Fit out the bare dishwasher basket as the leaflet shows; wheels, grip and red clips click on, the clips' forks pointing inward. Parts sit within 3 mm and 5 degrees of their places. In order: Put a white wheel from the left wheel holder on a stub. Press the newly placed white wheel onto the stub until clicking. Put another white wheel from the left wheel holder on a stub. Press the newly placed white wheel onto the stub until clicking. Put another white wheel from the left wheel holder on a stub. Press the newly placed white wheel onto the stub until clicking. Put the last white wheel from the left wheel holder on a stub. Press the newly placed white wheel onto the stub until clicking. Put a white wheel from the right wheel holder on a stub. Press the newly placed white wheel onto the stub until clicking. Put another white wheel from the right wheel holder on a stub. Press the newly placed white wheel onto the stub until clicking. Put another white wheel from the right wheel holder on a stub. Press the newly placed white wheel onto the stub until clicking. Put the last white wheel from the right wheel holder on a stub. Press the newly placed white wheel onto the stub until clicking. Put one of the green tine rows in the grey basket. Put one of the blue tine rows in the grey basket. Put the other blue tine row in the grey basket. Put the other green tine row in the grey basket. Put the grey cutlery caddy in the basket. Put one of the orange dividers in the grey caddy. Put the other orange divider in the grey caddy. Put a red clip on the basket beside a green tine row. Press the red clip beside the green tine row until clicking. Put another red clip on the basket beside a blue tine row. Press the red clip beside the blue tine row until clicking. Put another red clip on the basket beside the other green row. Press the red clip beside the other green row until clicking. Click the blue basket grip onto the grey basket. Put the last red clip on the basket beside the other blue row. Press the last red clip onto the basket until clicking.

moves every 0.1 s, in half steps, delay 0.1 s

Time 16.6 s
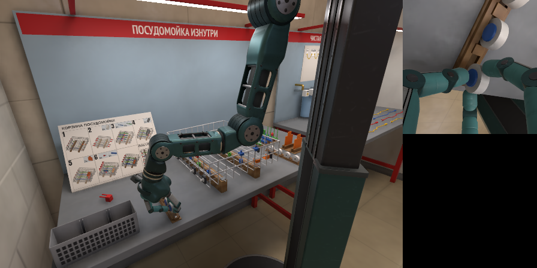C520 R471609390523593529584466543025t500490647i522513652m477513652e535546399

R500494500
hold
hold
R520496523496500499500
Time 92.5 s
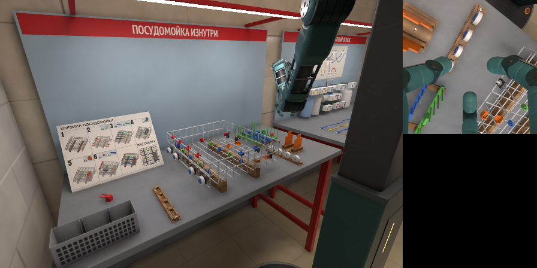C520 R617566499497597478416485448047t500468653i527516653m472516653e594536444

R529592454512504524500
R526592454513504523500
R526592454511504521500
R524592453510504523500
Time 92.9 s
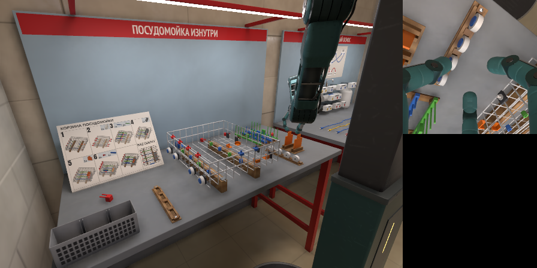C520 R622586490479597486418475448047t500468653i527516653m472516653e597542429

R523588454510504523500
R519578459511504519500
R516562467509502515500
R508534481
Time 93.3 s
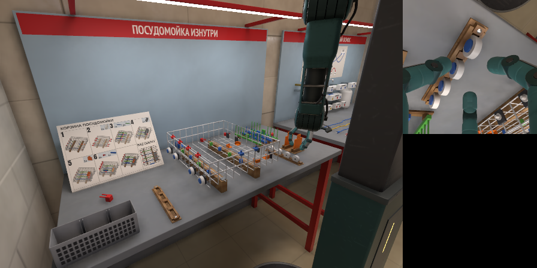C520 R626602481465593493421466448047t500468653i527516653m472516653e597545420

R502512494502500501500
hold
R500500500
R500502500
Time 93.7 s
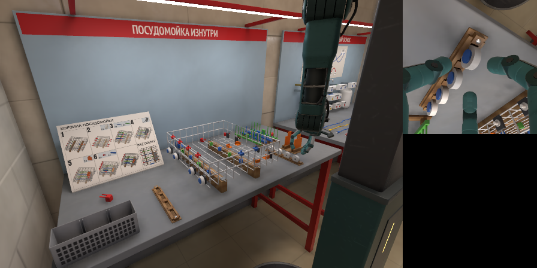C520 R626604481464593494421466448047t500468653i527516653m472516653e597545420

R498526499500502500500
R496550499
R497552500500502500500
R499540502t500504500i496498500m503498500
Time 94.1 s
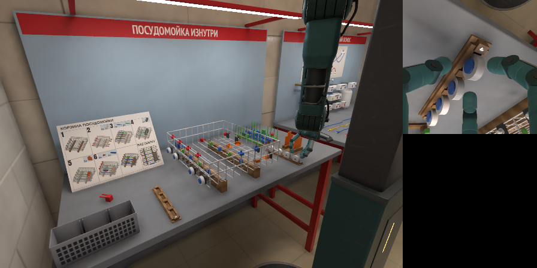C520 R625612481464593494421466449047t500468653i527516653m472516653e597545420

R499524502t500506500i494497500m505497500
R500510500t500506500
Rt500506500i494497500m505497500
Rt500502499i497498499m502499499
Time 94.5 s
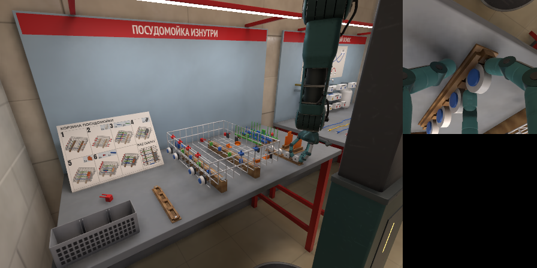C520 R625614481464593494421466449038t500474653i524514653m476514653e597545420

Rt500504498i493496497m506496497
R500504503t500507497i487493494m512493495
Rt500511495i482490491m517490492
Rt500509496
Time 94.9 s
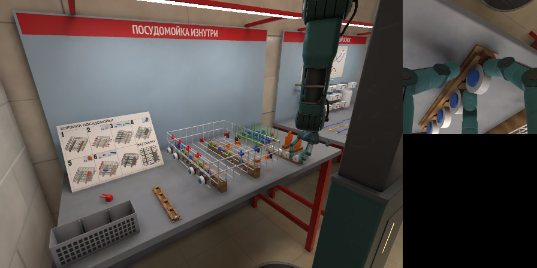C520 R625615481464593494421466449031t500482650i522513652m477513652e597545420

hold
R500500500
R500496500
R502488501
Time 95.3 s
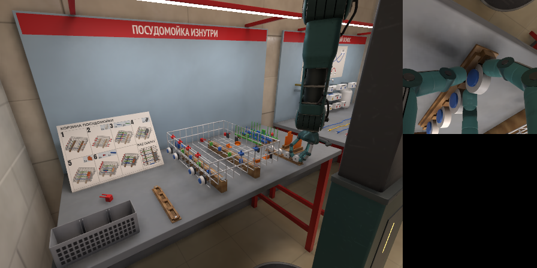C520 R625614481464593494421466449027t500487647i522513652m477513652e597545420

R502478501
R500472500
R498470499
R498472499
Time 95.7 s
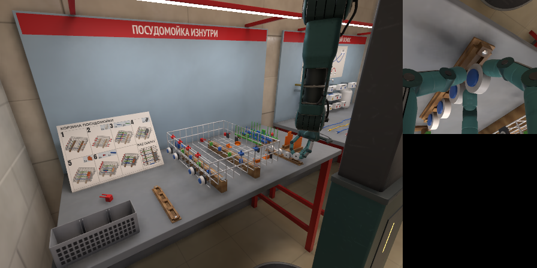C520 R625609481464593494421466449027t500487647i522513652m477513652e597545420

R500482500
hold
hold
hold
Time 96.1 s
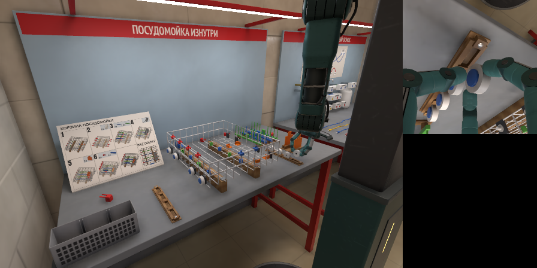C520 R625607481464593494421466449027t500487647i522513652m477513652e597545419

hold
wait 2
R472494493497500498500
R441490487492500497500
R418488482491500495500
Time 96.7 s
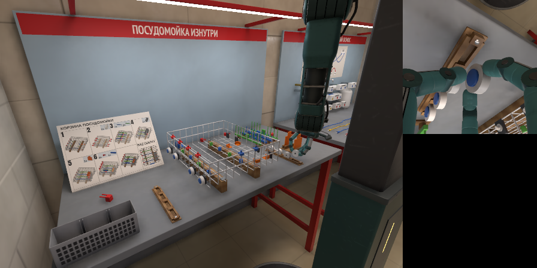C520 R620606480465593492420466450027t500487647i522513652m477513652e594545417

R412488479491498495500
R409486477491498495500
R412486479491500495500
R425488482492500497500
